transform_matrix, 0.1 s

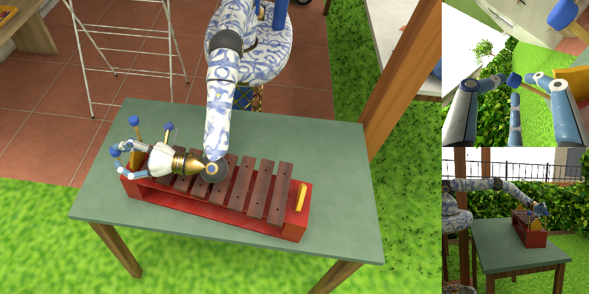R 671 -235 236, -4 -100 -1, -1 1 -100, 37, tips 0 -26 146, 23 13 146, -23 13 146. Base. Camera 1114 102 901, -60 -9 -79, -16 99 0
matrix: -0.999 -0.008 -0.044 0.671 0.044 0.014 -0.999 -0.235 0.009 -1.000 -0.013 0.236; gripper: 0.037; thumb: 0.000 -0.026 0.146; index: 0.023 0.013 0.146; middle: -0.023 0.013 0.146
base: 0.000 0.000 0.000

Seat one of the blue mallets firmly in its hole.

matrix: -0.999 -0.011 -0.044 0.670 0.044 0.003 -0.999 -0.246 0.011 -1.000 -0.003 0.235; gripper: 0.030; thumb: 0.000 -0.024 0.146; index: 0.020 0.012 0.145; middle: -0.022 0.013 0.145
